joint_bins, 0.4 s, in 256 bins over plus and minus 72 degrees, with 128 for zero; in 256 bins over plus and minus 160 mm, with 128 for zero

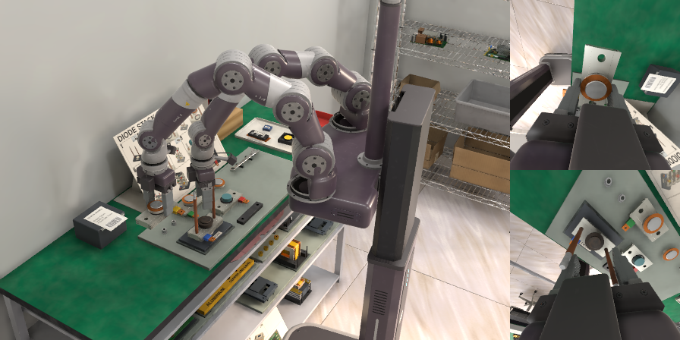R joints -43 49 17 75 0 38 1, 414 137 154, 1 0 -100, 67 -75 0, 63. L joints 22 21 27 89 0 43 58, 441 344 258, 0 0 -100, 98 -17 0, 51. Torso joints 836. Base. Camera -354 1568 1324, 32 -77 -55, -92 -39 0

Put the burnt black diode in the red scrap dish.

128 136 130 124 128 123 127 170 128 128 128 128 128 128 128 112 128 128 128 128
